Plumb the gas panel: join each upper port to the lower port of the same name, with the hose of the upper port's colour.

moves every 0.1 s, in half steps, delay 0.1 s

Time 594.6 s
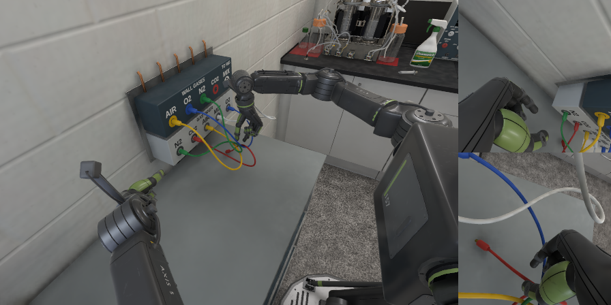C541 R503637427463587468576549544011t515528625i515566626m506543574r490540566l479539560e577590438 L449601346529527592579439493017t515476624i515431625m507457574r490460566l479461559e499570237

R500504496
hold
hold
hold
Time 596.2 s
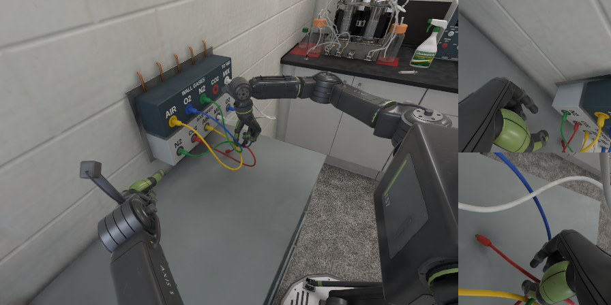C541 R502642425463587468575548545011t515529625i515566626m506543574r490540566l479539560e575593437 L449601346529527592579439493017t515476624i515431625m507457574r490460566l479461559e499570237

R500502496
hold
Ri499500499
hold
Rt500506500i500494500
Ri500496500
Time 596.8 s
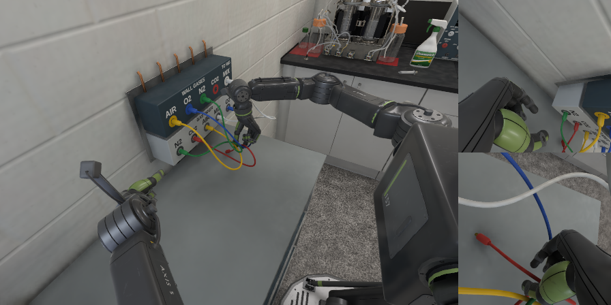C541 R502642425464587468575548545011t515529625i515565625m506544574r490540566l479539560e575593437 L449601346529527592579439493017t515476624i515431625m507457574r490460566l479461559e499570237

Rt500507499i500495500
Rt500506500i501494500
Rt500505500
Rt500504500i501494500
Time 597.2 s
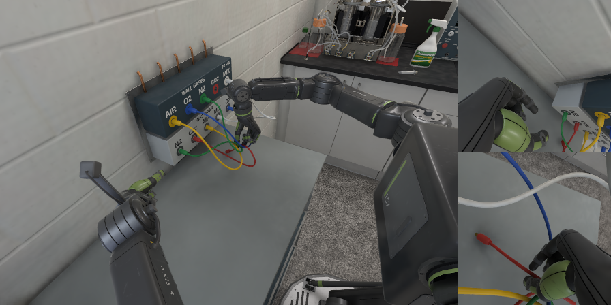C541 R502642425464587468575548545000t515536624i516559626m506544574r490540566l479539560e575593437 L449601346529527592579439493017t515476624i515431625m507457574r490460566l479461559e499570237

Rt501506500i501494500
Rt501507499i501493499
Rt501508499i501492498
Rt501507498
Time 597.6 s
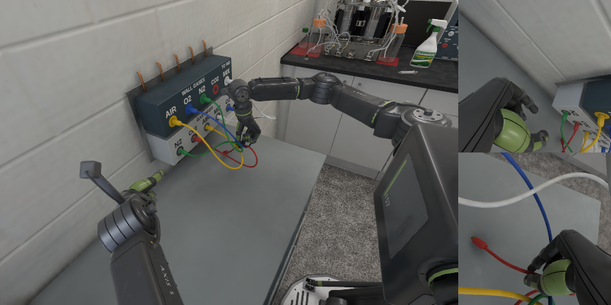C541 R502642425464587468575548545000t515538626i516556627m506544574r490540566l479539560e575593437 L449601346529527592579439493017t515476624i515431625m507457574r490460566l479461559e499570237

Rt501514495i502485495m500500498r500500498l500500498
Rt502521491i504477491m500500497r500500497l501500497
Rt503524490i505475489m500500497
Rm500500497r500500497l501501497
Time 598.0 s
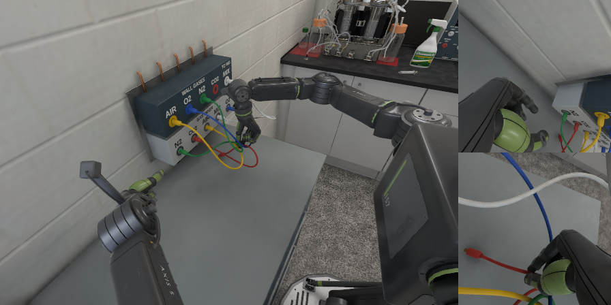C541 R502642425464587468575548545000t515540625i516554626m506544572r490540564l479539557e575593437 L449601346529527592579439493017t515476624i515431625m507457574r490460566l479461559e499570237

Rm500500497r500500497
Rm500500497l500500498
Rm500500497r500500497l500500498
Rm500500497l500500498
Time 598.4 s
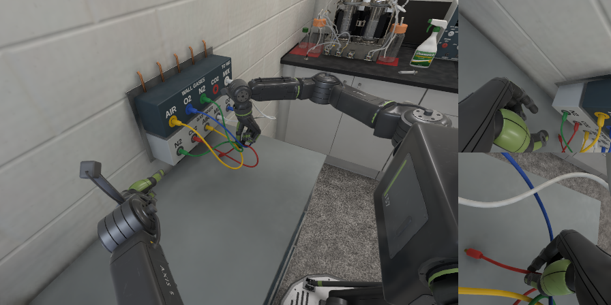C541 R502642425464587468575548545000t515540625i516554626m506544568r490540561l479539555e575593437 L449601346529527592579439493017t515476624i515431625m507457574r490460566l479461559e499570237

Rm500500497r500501497l500501498
Rm500500497l500501498
R503496499m500500497
R504490500m500501498r500501499l500501499
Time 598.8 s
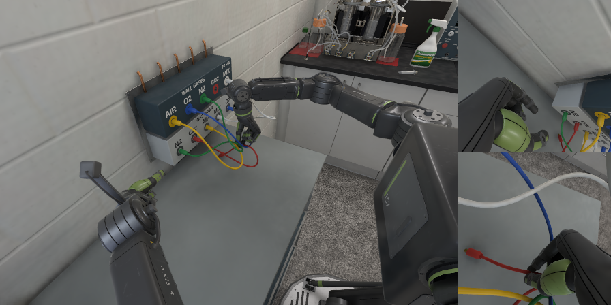C541 R502642425464587468575548545000t515540625i516554626m506544565r490541557l478541552e575593437 L449601346529527592579439493017t515476624i515431625m507457574r490460566l479461559e499570237

R508482503l500501499
R512472508501498503500m500501499r500501499
R512466510502498504500r500501499
R513462513502498504500
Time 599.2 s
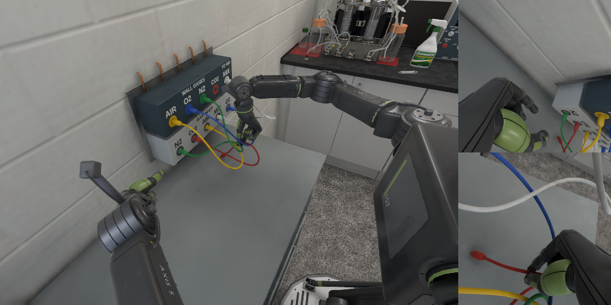C541 R503639425463587468575548546000t515540625i516554626m506545563r490542557l478542551e576592437 L448601346529527592579439493017t515476624i515431625m507457574r490460566l479461559e499570237

R513462513502498504500r499501499
R511470509
R508478505502500501500e505482503
hold
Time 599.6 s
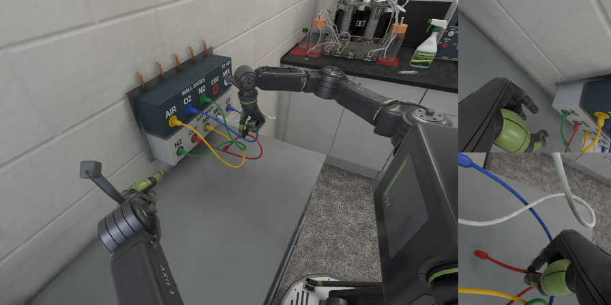C541 R506632428461587469573550547000t515540625i516554626m506545563r490543556l478542551e579589439 L449601346529527592579439493017t515476624i515431625m507457574r490460566l479461559e499570237

R503494499
hold
hold
hold
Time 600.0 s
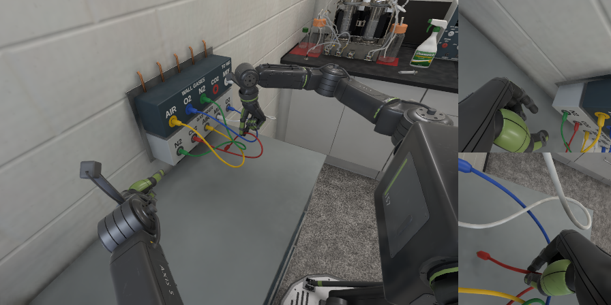C541 R506631429461587469573549547000t515540625i516554626m506545563r489543556l478542551e580587439 L449601346529527592579439493017t515476624i515431625m507457574r490460566l479461559e499570237

hold
hold
hold
hold
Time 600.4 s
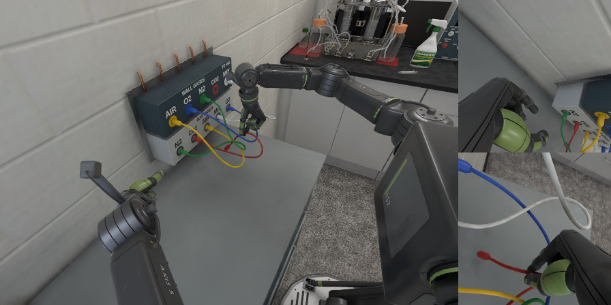C541 R506631429461587469573549547000t515540625i516554626m506545563r489543556l478542551e580587439 L449601346529527592579439493017t515476624i515431625m507457574r490460566l479461559e499570237

hold
hold
R504492500502498501500 Le501512503
R507484500e502496501 Le498512506
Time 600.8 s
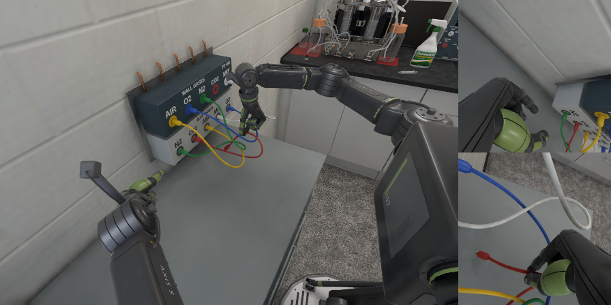C541 R506631429461587469573549547000t515540625i516554626m506545563r489543556l478542551e580587439 L449601346529527592579439493017t515476624i515431625m507457574r490460566l479461559e499570237

R511470502503496502500e506478502
R514456504504492505500e512460503
R518452505507490504500e521456504
R520444506507490504500e522454502
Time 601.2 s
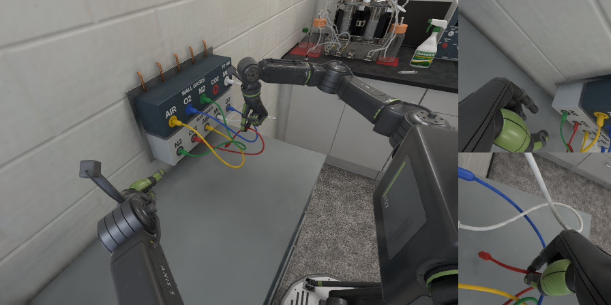C541 R508624430461587470570550552000t515540625i516554626m506545563r489543556l478542551e583581440 L449601346529527592579439493017t515476624i515431625m507457574r490460566l479461559e500571237

R521440504507488504500e521460501
R525442502508484505500e525466502
R527442496508480505500e526464500
R527444491508476505500e529464500
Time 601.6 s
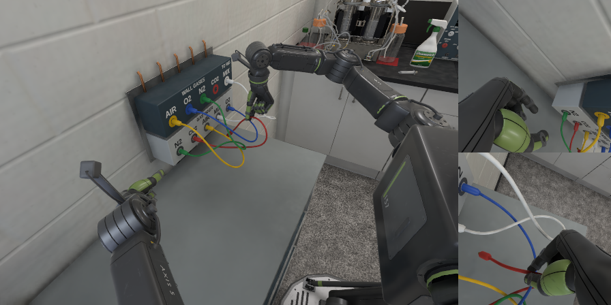C541 R512612431460587471561549562000t515540625i516554626m506545563r489543556l478542551e590572441 L449601346529527592579439493017t515476624i515431625m507457574r490460566l479461559e500571237

R529444485511470505500e526472500
R529448481511468505500e529482502
R529458478511466505500
R527470480510464507500
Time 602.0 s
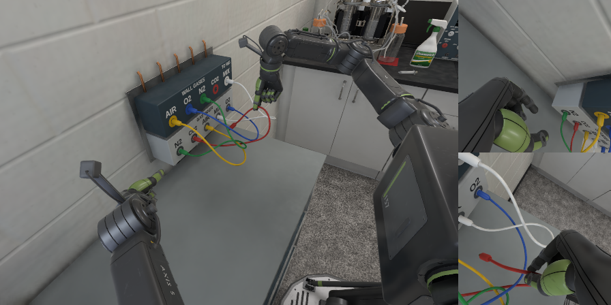C541 R518602428463587469547547575000t515540625i516554626m506545563r489543556l478542551e595568441 L449601346529527592579439493017t515476624i515431625m507457574r490460566l479461559e500571237

R526482479508464505500
R525494476509464504500
R523504475509464504500
R522508476508464505500
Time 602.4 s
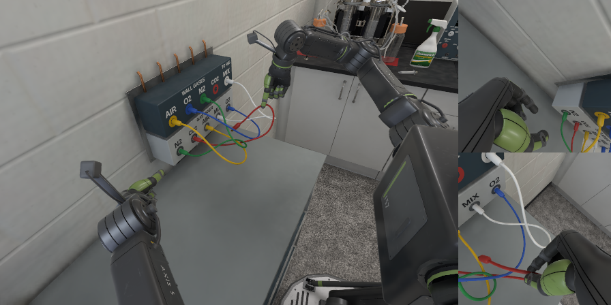C541 R524599423469589466519541589000t515540625i516554626m506545563r489543556l478542551e602570442 L449601346529527592579439493017t515476624i515431625m507457574r490460566l479461559e500571237

R522508476507466504500
R522508474508464503500
R522510474508464503500
R522510474508464505500
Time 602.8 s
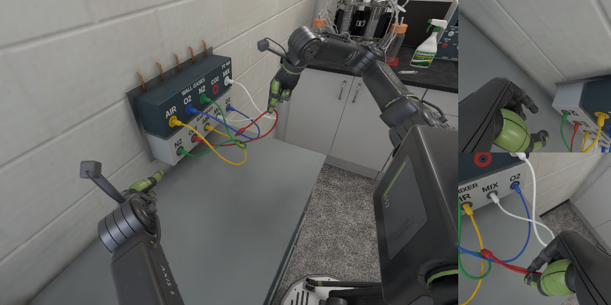C541 R528601418476590464493536593000t515540625i516554626m506545563r489543556l478542551e608573444 L449601346529527592579439493017t515476624i515431625m507457574r490460566l479461559e500571237

R521510475508464505500
R522510474509464504500
R517510473507466504500
R513512473507464504500
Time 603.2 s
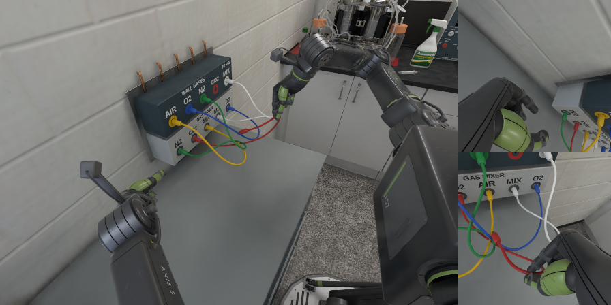C541 R532604413482591464471530591000t515540625i516554626m506545563r489543556l478542551e612575444 L449601346529527592579439493017t515476624i515431625m507457574r490460566l479461559e500571237

R506516473507464507500
R501520472507464507500
R500520471506464506500
R496520469506464506500
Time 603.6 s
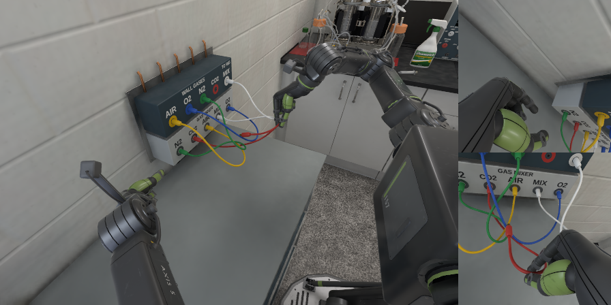C541 R534607408487593464446524581000t515540625i516554626m506545563r489543556l478542551e616578444 L449601346529527592579439493017t515476624i515431625m507457574r490460566l479461559e499571237

R495520471506464509500
R498522470506464509500
R498522470505464508500
R498520470505466508500
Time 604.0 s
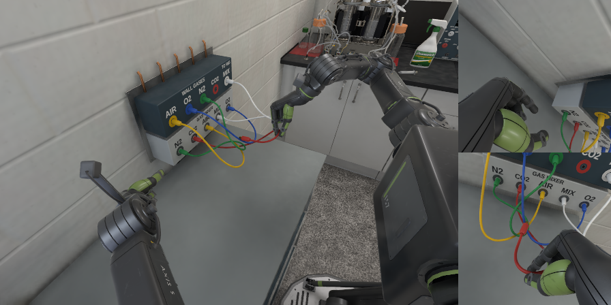C541 R533613401492594466423516562000t515540625i516554626m506545563r489543556l478542551e618582445 L449601346529527592579439493017t515476624i515431625m507457574r490460566l479461559e499571237

R496518473506470506500
R498514477506474506500
R499510483502480504500
R500506488501488503500
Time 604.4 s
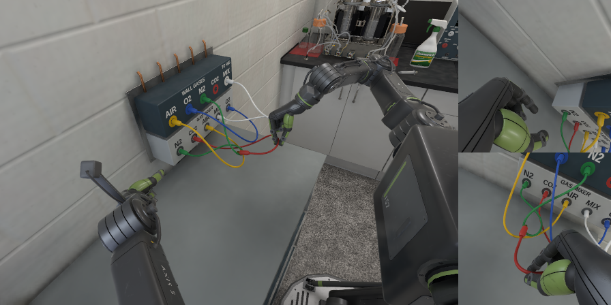C541 R532617396495595468412511546000t515540625i516554626m506545563r489543556l478542551e618583445 L449601346529527592579439493017t515476624i515431625m507457574r490460566l479461559e499571237

hold
hold
hold
hold
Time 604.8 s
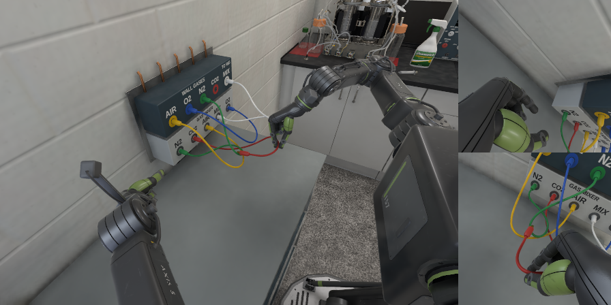C541 R532618395496595468409510541000t515540625i516554626m506545563r489543556l478542551e618583445 L449601346529527592579439493017t515476624i515431625m507457574r490460566l479461559e499571237

hold
R503500495500496500500
R505500492499490502500
R510502488499482502500
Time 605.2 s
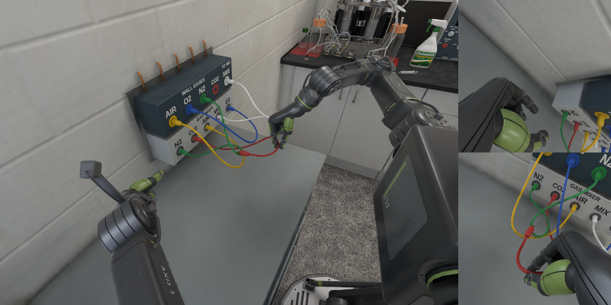C541 R532618394496595468408509538000t515540625i516554626m506545563r489543556l478542551e619583445 L449601346529527592579439493017t515476624i515431625m507457574r490460566l479461559e499571237

R513504484498476503500
R514506478498470503500
R516506475497466505500
R515508474495464504500
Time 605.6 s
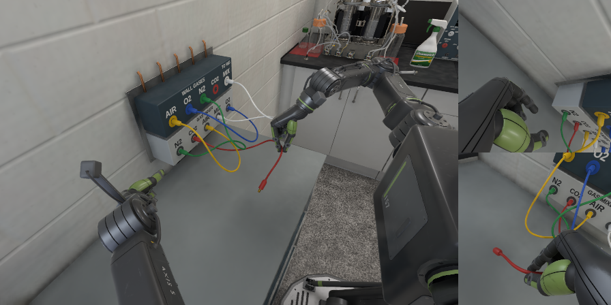C541 R535620391500594466403508521000t515540625i516554626m506545563r489543556l478542551e621585444 L449601346529527592579439493017t515476624i515431625m507457574r490460566l479461559e499571237

R512508474495464504500
R507512471494464501500
R502514468493464500500
R496516466493464500500e472494503
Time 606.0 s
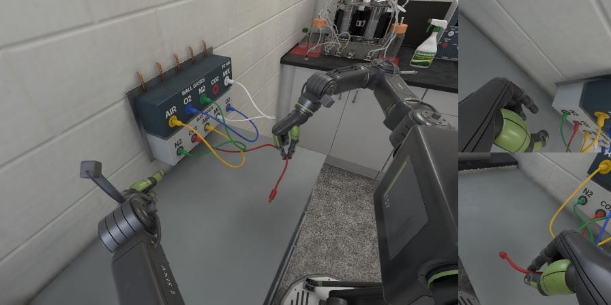C541 R537622385508593463400506494000t515540625i516554626m506545563r489543556l478542551e622586444 L449601346529527592579439493017t515476624i515431625m507457574r490460566l479461559e499571237

R494516465492464502500
R494516465492464502500
R494518465493464500500
R494518465491464499500
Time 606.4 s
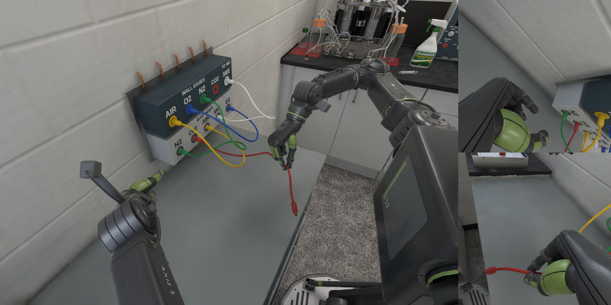C541 R536626378518590461406505467000t515540625i516554626m506545563r489543556l478542551e615585445 L449601346529527592579439493017t515476624i515431625m507457574r490460566l479461559e499571237

R492518464488466500500
R491518463488466500500
R491518463489466498500
R492516469491470496500
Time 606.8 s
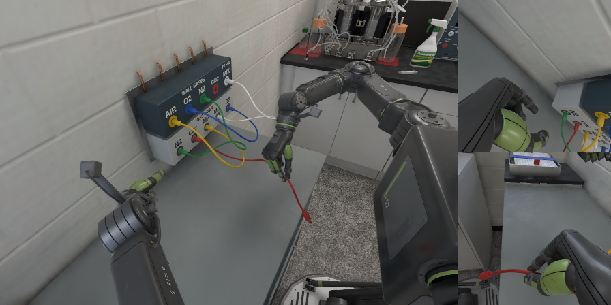C541 R534631370531587460419502441000t515540625i516554626m506545563r489543556l478542551e601588445 L449601346529527592579439493017t515476624i515431625m507457574r490460566l479461559e500571237

R493512474492476497500
R496508481494484498500
R499504487496490500500
R502500494
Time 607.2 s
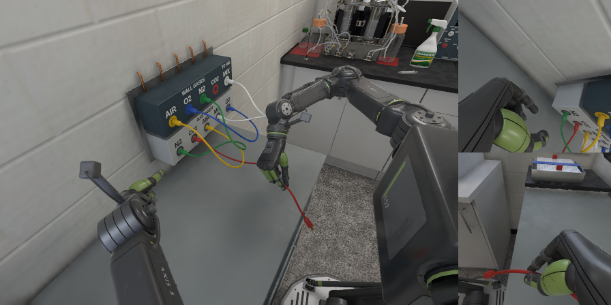C541 R532633365537584461428500430000t515540625i516554626m506545563r489543556l478542551e593590443 L448601346529527592579439493017t515476624i515431625m507457574r490460566l479461559e500571237

Re494494498
R503498499500500500500
hold
hold
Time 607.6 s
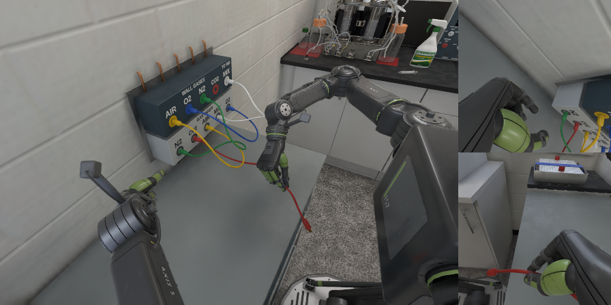C541 R532633365538584461429499430000t515540625i516554626m506545563r489543556l478542551e593590443 L449601346529527592579439493017t515476624i515431625m507457574r490460566l479461559e500571237

R501498498
hold
hold
hold
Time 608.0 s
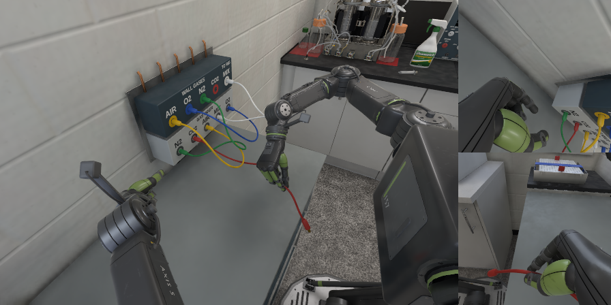C541 R532633365538584461428499430000t515540625i516554626m506545563r489543556l478542551e593590443 L449601346529527592579439493017t515476624i515431625m507457574r490460566l479461559e500571237

hold
hold
hold
hold
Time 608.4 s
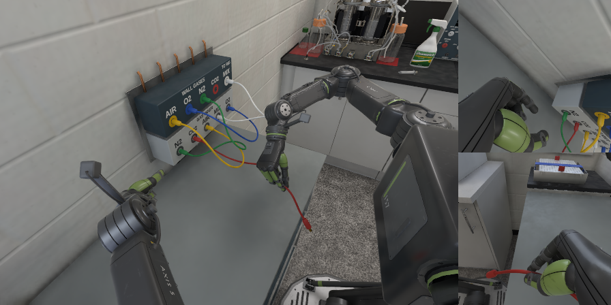C541 R532633365538584461428499430000t515540625i516554626m506545563r489543556l478542551e593590443 L449601346529527592579439493017t515476624i515431625m507457574r490460566l479461559e500571237

hold
hold
hold
hold
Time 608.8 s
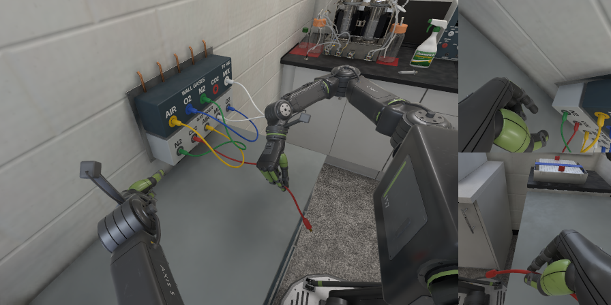C541 R532633365538584461428499430000t515540625i516554626m506545563r489543556l478542551e593590443 L449601346529527592579439493017t515476624i515431625m507457574r490460566l479461559e500571237

hold
hold
hold
hold
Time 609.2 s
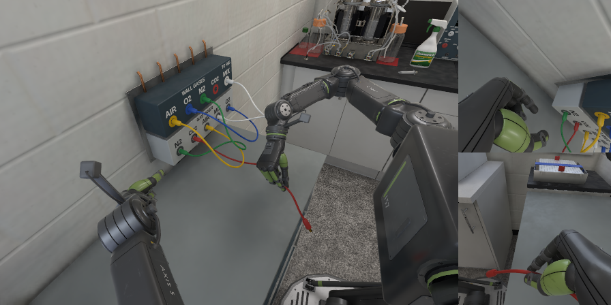C541 R532633365538584461428499430000t515540625i516554626m506545563r489543556l478542551e593590443 L449601346529527592579439493017t515476624i515431625m507457574r490460566l479461559e500571237

hold
R501506498
R501514498
R501528498499498497500
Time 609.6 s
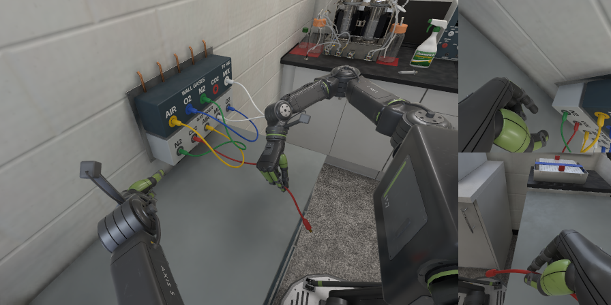C541 R532635365538584461429499430000t515540625i516554626m506545563r489543556l478542551e593590443 L449601346529527592579439493017t515476624i515431625m507457574r490460566l479461559e500571237

R500540500
R500554500
R499560497498500499500
R499558497
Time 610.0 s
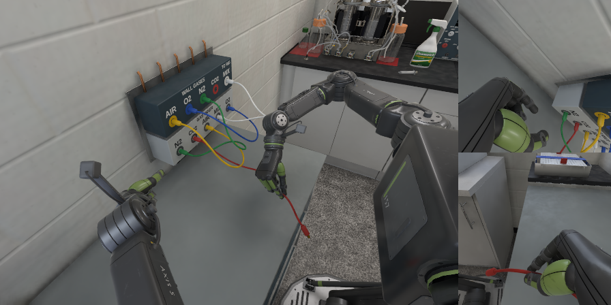C541 R532644365539583461429500429000t515540625i516554626m506545563r489543556l478542551e592594443 L448601346529527592579439493017t515476624i515431625m507457574r490460566l479461559e500571237

R498552499e489518495
R499548502e489514495
R497544501498500499500
R498542499
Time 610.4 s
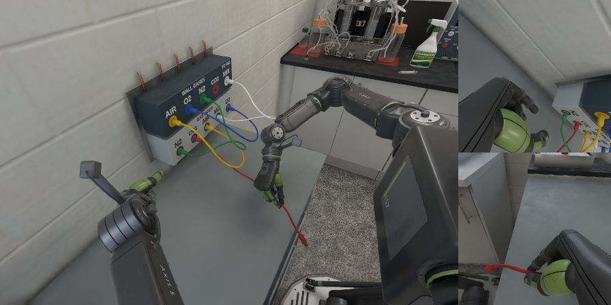C541 R531657365540582460429500429000t515540625i516554626m506545563r489543556l478542551e589599442 L449601346529527592579439493017t515476624i515431625m507457574r490460566l479461559e500571237

R498538499
R500532500
R500528500500500500500
R500520500
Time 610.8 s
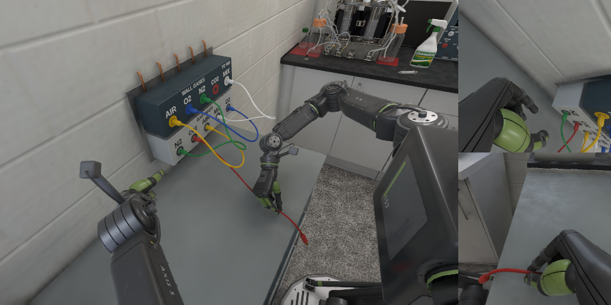C541 R531665365540582460429500429000t515540625i516554626m506545563r489543556l478542551e588603441 L449601346529527592579439493017t515476624i515431625m507457574r490460566l479461559e500571237

R500510500
hold
R501500498
hold
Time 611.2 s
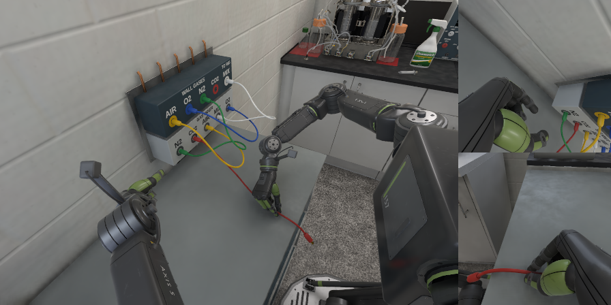C541 R531667366540582460429500429000t515540625i516554626m506545563r489543556l478542551e588604440 L449601346529527592579439493017t515476624i515431625m507457574r490460566l479461559e500571237

hold
hold
Rt502523491i504477490
Rt502514494i503485494m500500502r500499502l500499501
Rt500498498i500502498m500499506r501498506l500499503
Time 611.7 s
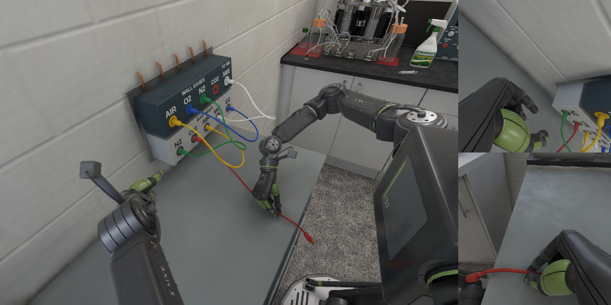C541 R530667366540582460429500429000t515540625i517554626m506545563r489543556l478542551e587604440 L449601346529527592579439493017t515476624i515431625m507457574r490460566l479461559e500571237

Rt499487499i498513499m500497509r501497507l501497506
Rt499484500i497516499m500499508r500499507l501498507
Ri498514500m500499504
Rt500495500i499505500m500500502r500501503
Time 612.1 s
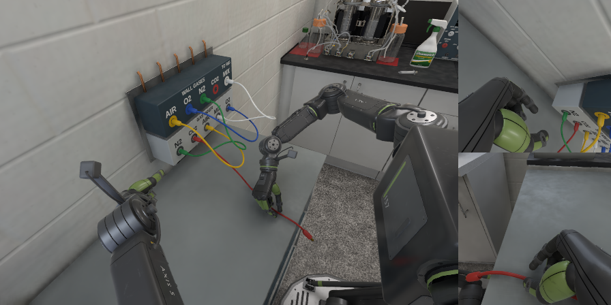C541 R531667365540582460429500429009t515530624i515564625m507543571r490540563l479539557e587604440 L449601346529527592579439493017t515476624i515431625m507457574r490460566l479461559e500571237

Rm500501502l500500501
Rr500500501
Ri500499500
hold
hold
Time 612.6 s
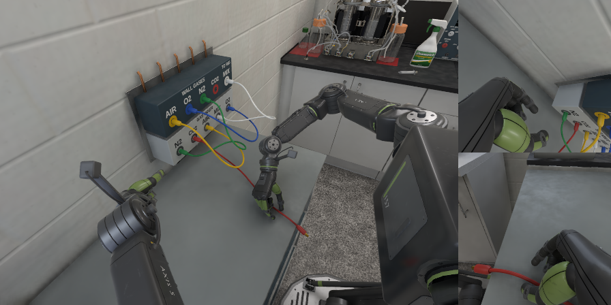C541 R531667365540582460429500429017t515524624i515569625m507544574r490540566l478539559e587604440 L449601346529527592579439493017t515476624i515431625m507457574r490460566l479461559e500571237

R503496499
R503492499
R504486498
R510478492503500502500
R519472486505500503500
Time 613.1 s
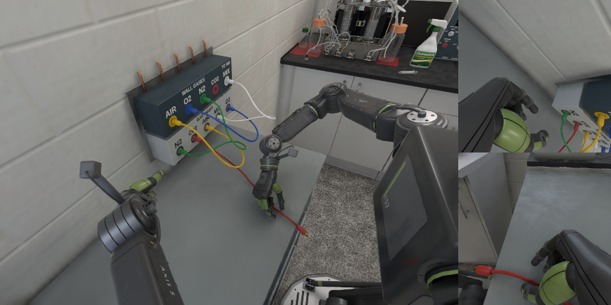C541 R531664365540583460429500429017t515524624i515569625m507544574r490540566l478539559e588603441 L449601346529527592579439493017t515476624i515431625m507457574r490460566l479461559e500571237

R529472478507498507500
R535476472510494511500e510476507
R542488468511492512500e502474504
R545498463513490513500e499484502
